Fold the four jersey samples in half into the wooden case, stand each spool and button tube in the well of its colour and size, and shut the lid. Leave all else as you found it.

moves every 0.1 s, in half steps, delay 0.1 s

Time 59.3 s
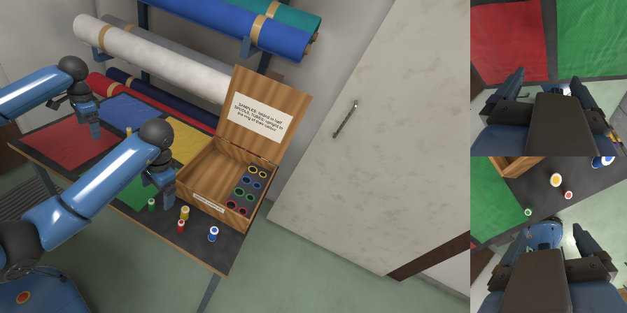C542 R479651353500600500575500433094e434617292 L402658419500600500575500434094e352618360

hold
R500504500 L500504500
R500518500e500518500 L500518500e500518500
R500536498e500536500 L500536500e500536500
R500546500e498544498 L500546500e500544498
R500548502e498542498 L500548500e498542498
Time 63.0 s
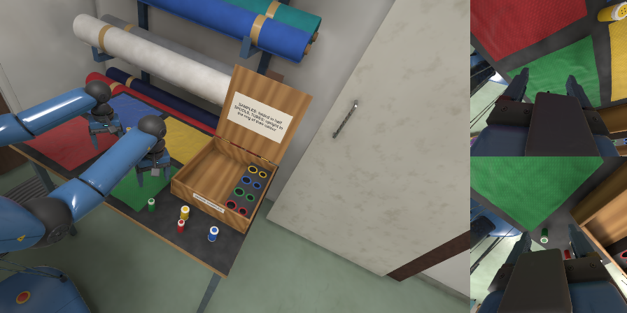C542 R469669381500600500586500552077e435623310 L417674420500600500586500551077e361629364

R491502525500466500500 L514500500500464500500
R491504525500466500500 L512500498500466500500
R491506525500468500494 L512504498500468500494
R491516521500470500500 L508512497500472500500
R493526521502474500497 L503520494500476500497
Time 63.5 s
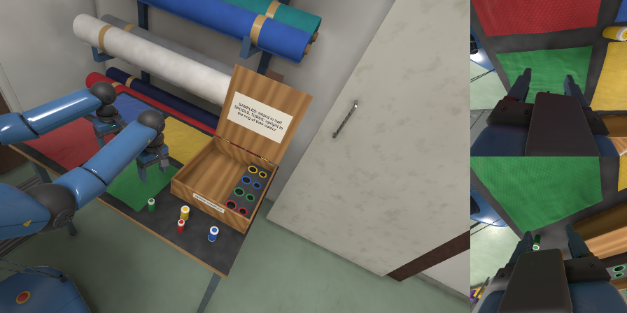C542 R466670388500600499564501577067e435619315 L421674420500600500564500577067e364628365

R494538517502478500500 L497528490500478500500
R496542515500482500497 L494532487500482500497
R498542514500486500500 L494532487500486500500
R498536512502488500500 L495526491502488498500
R497526508502490500500 L495520493502490500500
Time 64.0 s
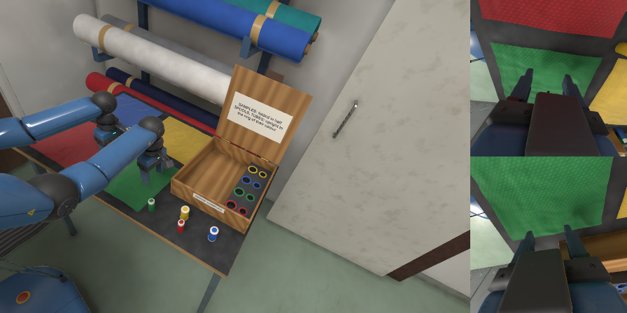C542 R465681393500600500547500588061e435616320 L420682417500600500548501588061e362629363

R499514504500494500500 L498512496500494500500
R500506502 L498504498
hold
hold
hold
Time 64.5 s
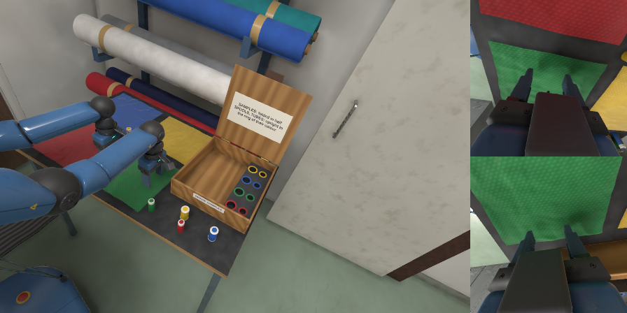C542 R465685394500600500543500590061e435614321 L420685416500600500543500590061e361630362

R500504500 L500504500
R498508500 L500508500
R498514500 L500514500
R500520500 L500520500
R500522500 L498522500
R500522500 L498522500
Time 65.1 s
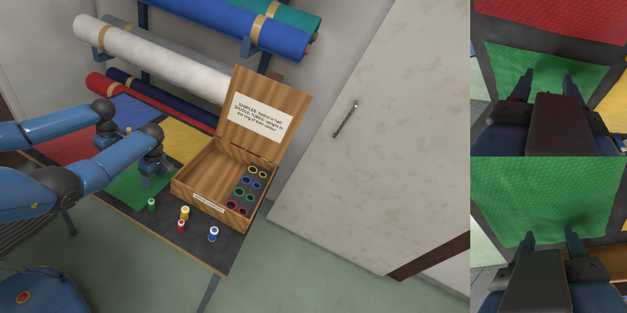C542 R465688395500600500543500590061e436614322 L420688416500600500543500590061e361630362

R498518500 L500518500
R498512500 L500512500
R500508500 L500508500
R500506500 L500506500
R500504500 L500504500
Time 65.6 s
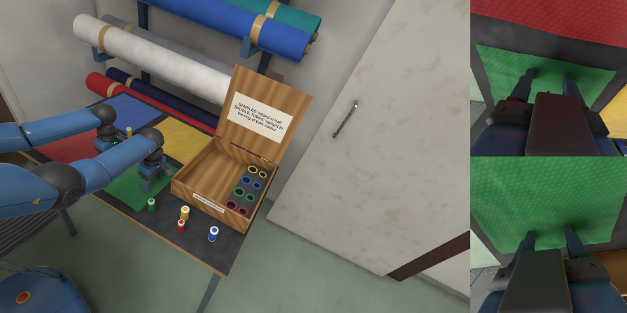C542 R465693395500600500543500590061e436612323 L419693416500600500543500590061e361630362

hold
R500500500 L500502500500500500497
hold
hold
L500502500500500500508
hold
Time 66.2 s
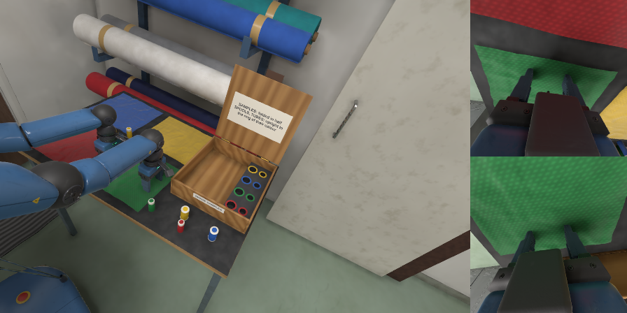C542 R464693395500600500543500590061e436612324 L419693416500600500543500590058e361630362

R500500500500500500497
hold
hold
R500500500500500500508
R500500500500500500490
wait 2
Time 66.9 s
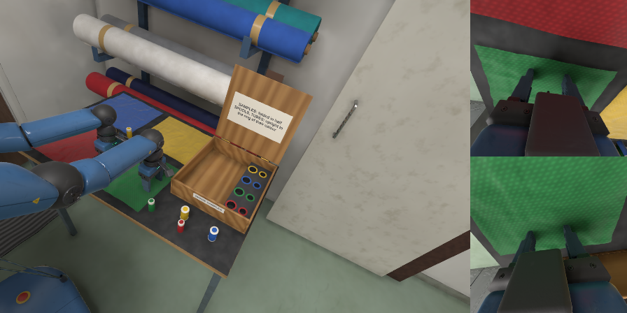C542 R465693395500600500543500590059e436612324 L419693416500600500543500590059e361630362

hold
R500500500500500500505
hold
hold
hold
hold
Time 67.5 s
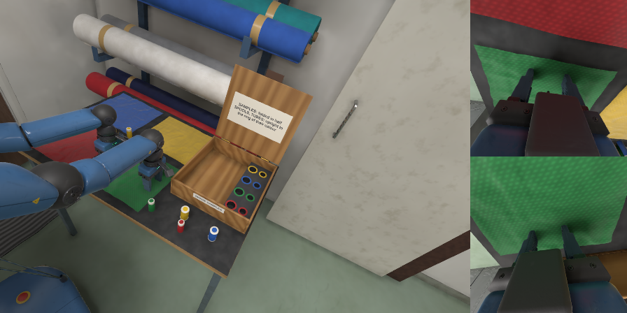C542 R464693395500600500543500590057e436612323 L419693416500600500543500590059e361630362

hold
R500502500 L500504498
hold
R500504500
hold
L500506500
hold
hold
R500504500500500500493 L500506498500500500494
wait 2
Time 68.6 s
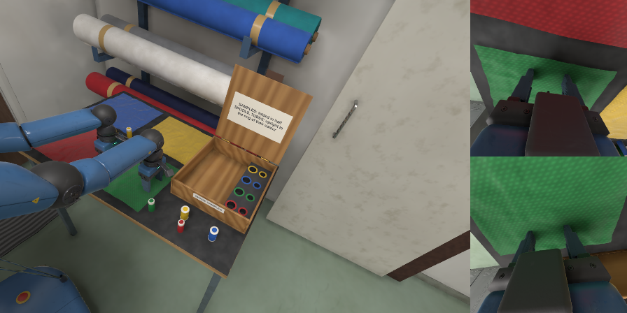C542 R464693395500600500543500590060e436612324 L419693416500600500543500590059e361630362

hold
L500506500
hold
R500504500500500500495 L500506500500500500495
hold
hold
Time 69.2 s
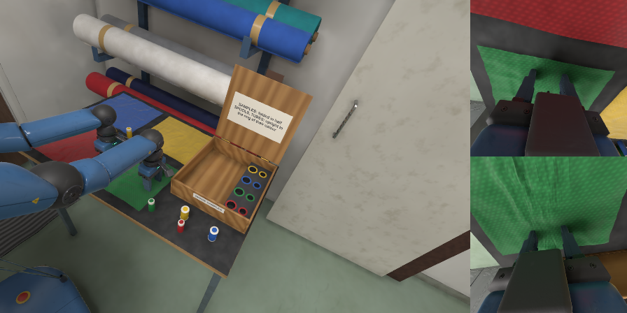C542 R464693395500600500543500590049e436612324 L419693416500600500543500590049e361630362

hold
R502504500500500500495 L500506500500500500494
hold
hold
hold
R500504500500500500494 L500506502500500500494
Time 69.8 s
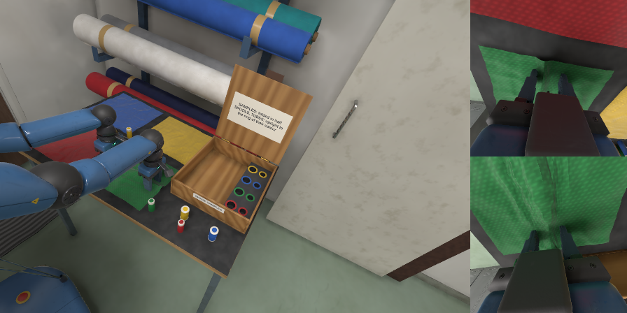C542 R464693394500600500543500590044e436612324 L419693416500600500543500590044e361630362

hold
hold
hold
R500504502500500500495 L500506500500500500494
hold
hold
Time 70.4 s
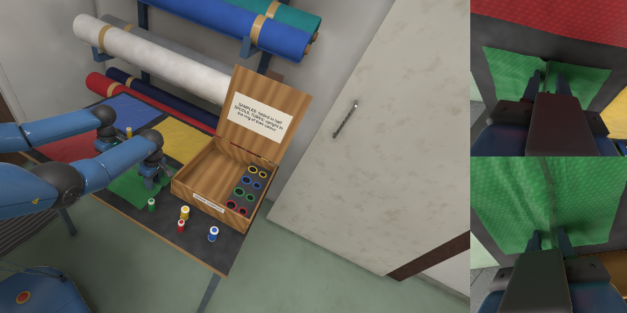C542 R464693394500600500543500590034e436612323 L419693416500600500543500590034e361630362

hold
R500504500500500500494 L500506500500500500494
hold
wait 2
R502504502500500500495 L500506500500500500495
hold
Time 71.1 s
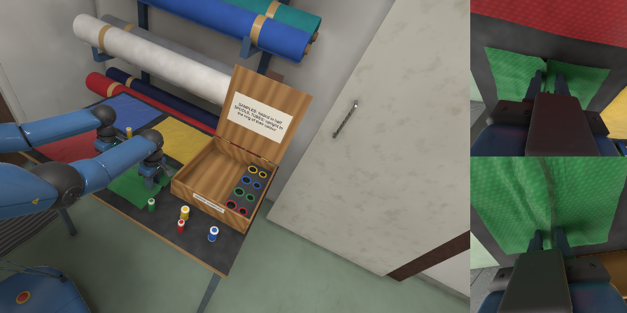C542 R464693394500600500543500590024e436612323 L419693416500600500543500590024e361630362

R500504500
hold
R500504500500500500494 L500506502500500500493
hold
hold
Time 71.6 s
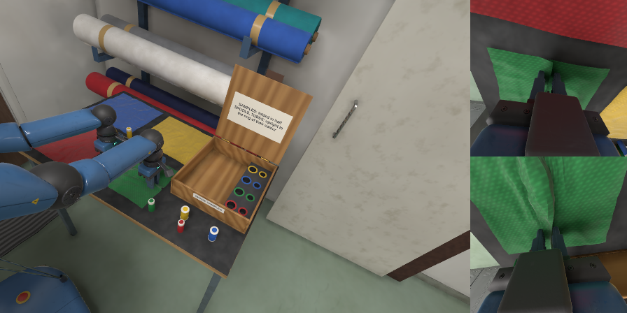C542 R464693394500600500543500590018e436612323 L419693416500600500543500590018e361630362

hold
R502504502500500500495 L500506500500500500495
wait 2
R500504500
R500504500500500500495 L500506500500500500495
hold
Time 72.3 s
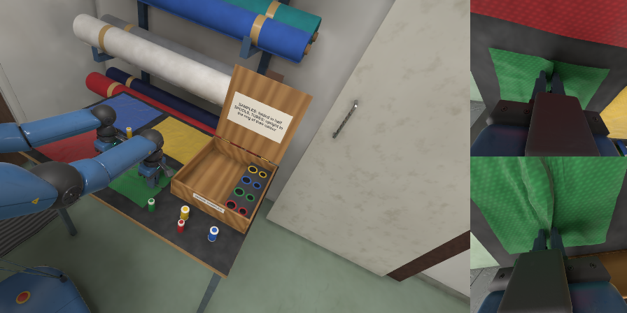C542 R464693394500600500543500590014e436612323 L419693416500600500543500590014e361630362

hold
L500506502
R502504502500500500497 L500506502500500500497
L500506502500500500504
R500504500500500500505
hold
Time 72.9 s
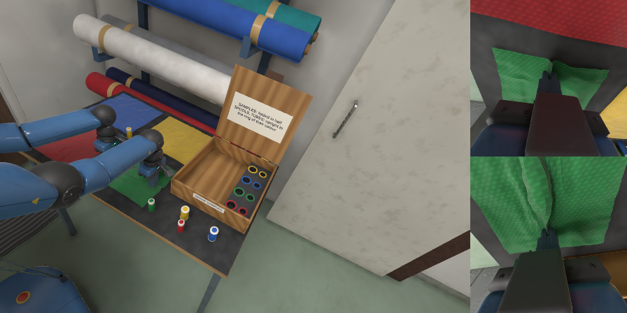C542 R464693395500600500543500590002e436612324 L419693416500600500543500590004e361630362

R500504500500500500495 L500506502500500500490
hold
hold
hold
hold
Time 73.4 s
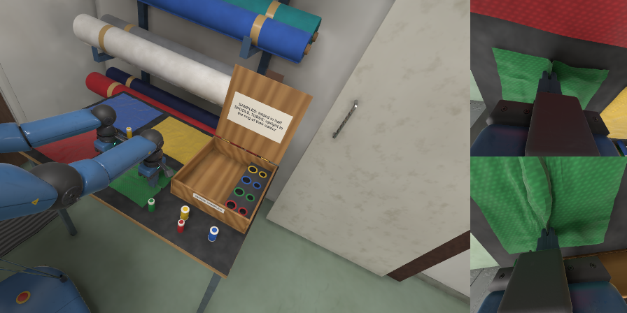C542 R464693395500600501543499590002e436612323 L419693416500600500543500590004e361630362

hold
hold
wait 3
R500498500 L500500502
R500492500 L500494502
R500480500502500500500 L500480502502500500500
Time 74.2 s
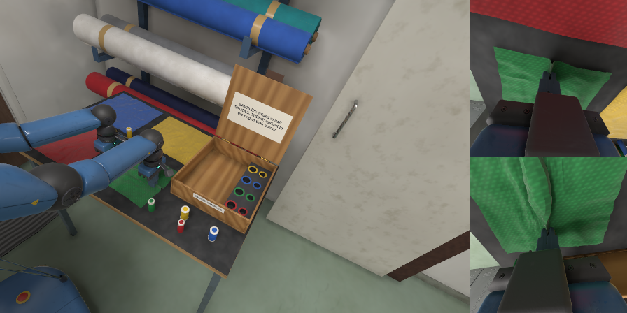C542 R464693395500600501543499590002e436612323 L420693416500600500543500590002e361630362

R500468498 L498468500504500499500
R500458498504500498500 L498458498504500498500
R500454498504500498500 L498454498504500498500
R500454498504500498500 L500452498504500499500
R500454500504500498500 L500454500504500499500
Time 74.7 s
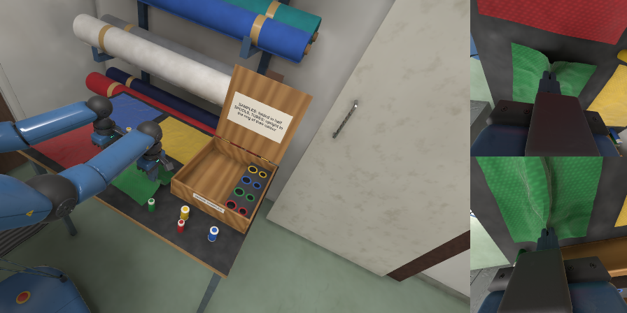C542 R465683394502600504543496590002e434617319 L419683416502600504543496590002e360631360

R500454502504500499500 L500454502504500498500
R498452502504500499500 L500452502504500498500
R496452499506504497500 L499450506506504497500
R492452499510508497500 L499450510508508497500
R488450502512510498500 L496450519511512495500
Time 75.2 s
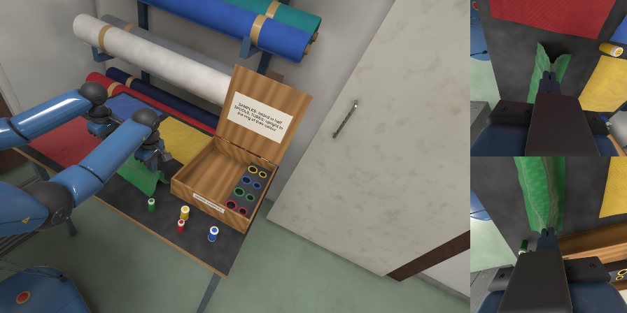C542 R464670395504600509545490589002e433619316 L419669417504600508545491589002e360631360

R484450502514514498500 L495450527513516492500
R480452505516518498500 L496452533513518492500
R474454505518520498500 L497454537513520492500
R471458508516524498500 L497460543511524493500
R469466510514526498500 L498466547509528493500
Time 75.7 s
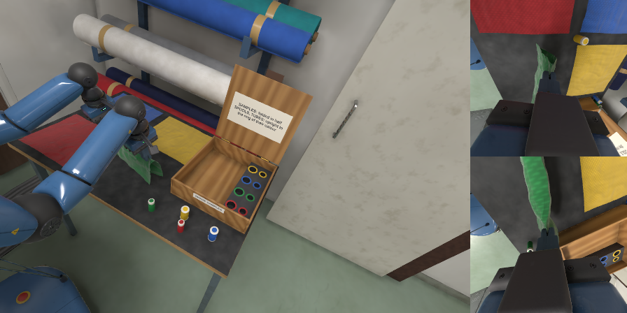C542 R458656396509597523558476578002e429624311 L418656426514597518558477578002e359631362

R463474513512528498500 L496472551509530493500
R460478515510530499500 L499478553507532493500
R456480518508530497500 L499482553505532495500
R454482518508530497500 L499480555505532495500
R454482518510530499500 L501482552505532493500
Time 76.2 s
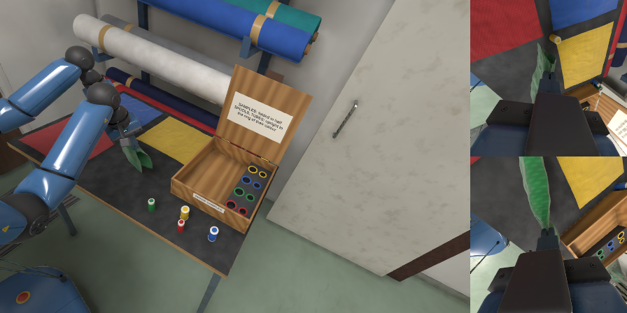C542 R447649400518594528576468556002e423625311 L418649440525595519577468556002e359628370

R454482520510530497500 L502482550503532494500
R452482522510532497500 L504480548503534494500
R453482524508530497500 L504480546503532494500
R457484524507526495500 L503484540503528494500
R462486519505522495500 L502486532503524494500
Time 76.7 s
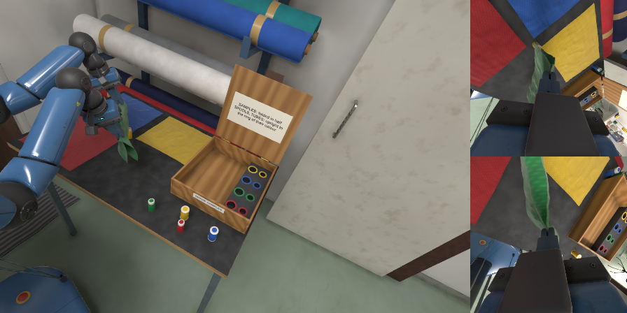C542 R435644406530591529588462529002e415623315 L419644454536592512588462529002e360621382

R473490513504516498500 L503490522501518496500
R485494508502510500500 L502494512500510498500
R494496503502504500500 L501496504
L502498500502502500500
hold
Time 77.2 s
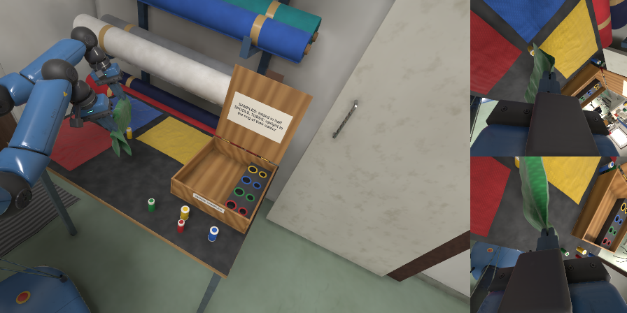C542 R429642409535589528590459518002e411620319 L419642458540591508589459518002e360617388

L500500498500500500500
hold
hold
hold
hold
hold
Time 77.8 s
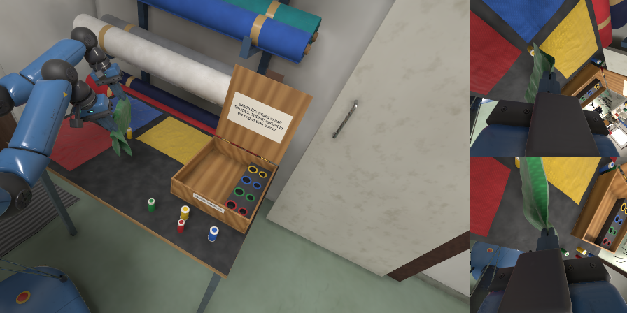C542 R430642409535589528589459518002e411621319 L420643458540591508589459518002e360617387

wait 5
B502501495
B507504487
B512506479
B516508471
B521510463
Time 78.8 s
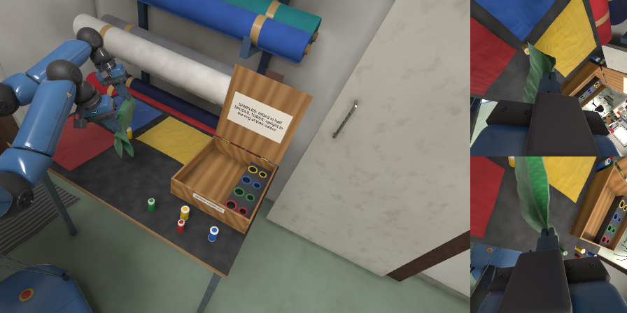C542 R434642409536589527590459515002e413621320 L426642458541591507590459515002e365617390

B525512456
B527514450
B529515445
L500498500 B531515442
B533515441
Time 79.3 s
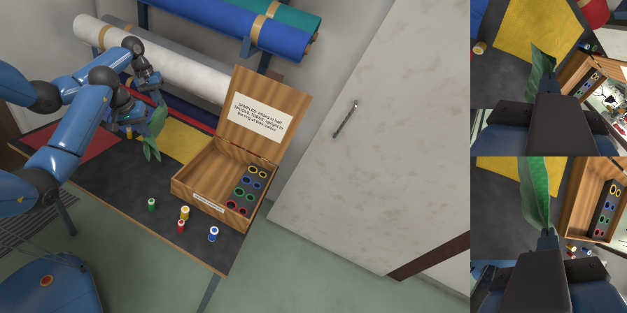C542 R460642409540589520591459499002e423621324 L461642459541591499591459499002e388617402

B533515440
B533515440
B532515442
B530515445
B527513449
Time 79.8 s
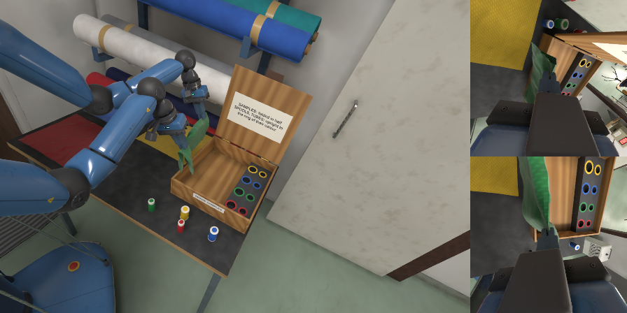C542 R494643401543589511589459478002e438621327 L506643450539591490589459478002e422617411

B524512454
B521510461
B517509469
B512507477
B508504485
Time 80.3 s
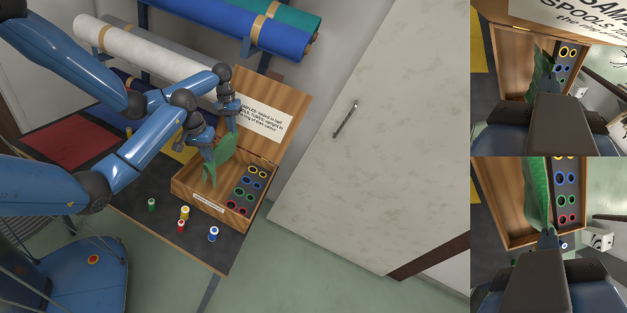C542 R516643390545589503584460464002e448621327 L536643436537591484584459463002e447617412

hold
hold
hold
hold
hold
